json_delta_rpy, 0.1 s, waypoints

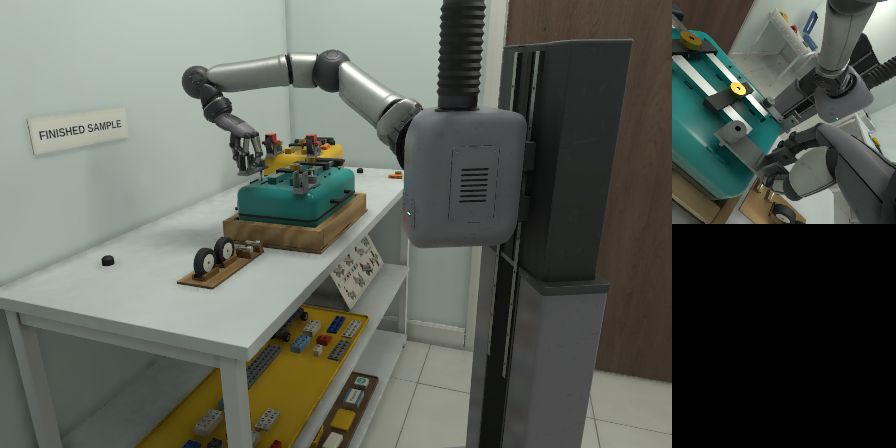R 418 -328 944, -2 -3 -100, -89 46 0, 21, tips 13 21 104, 21 54 106, 5 55 105, -9 36 47. Base. Camera 305 774 1153, -7 -95 -31, -100 8 -1

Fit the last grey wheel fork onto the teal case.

{"arm": {"position": {"x": 0.5, "y": 0.0, "z": -3.9}, "rotation": {"roll": 0.2, "pitch": 0.2, "yaw": 0.0}, "grip": 0.07, "thumb": {"thumb_x": 1.7, "thumb_y": 19.3, "thumb_z": -5.8}, "index": {"index_x": -2.5, "index_y": -10.7, "index_z": -3.1}, "middle": {"middle_x": 0.2, "middle_y": -7.6, "middle_z": -2.7}, "ring": {"ring_x": 0.0, "ring_y": 0.0, "ring_z": -0.1}}, "base": {"forward": -0.1, "left": -0.1, "turn_left": 0.0}}
